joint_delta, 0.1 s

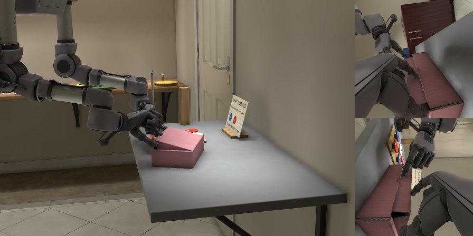R joints -13 -6 94 70 -44 -140, 441 -71 877, 82 12 -56, 6 95 29, 43, tips 15 7 124, 24 86 125, 5 44 74, -11 40 66, -27 38 59. L joints -7 -1 86 74 -56 -158, 440 76 857, 83 -29 -48, 26 96 -12, 37, tips 18 -12 124, 24 -85 126, 5 -43 74, -11 -40 66, -27 -37 60. Torso joints 623. Base. Camera 688 -1437 1247, -13 97 -21, 99 12 -3

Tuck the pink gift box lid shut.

R509507485503490526497t500500500i499494501m500500500r500500500l500500500 L504502494506499518499t500500500i500500500m500500500r500500500l500500500 B500500500
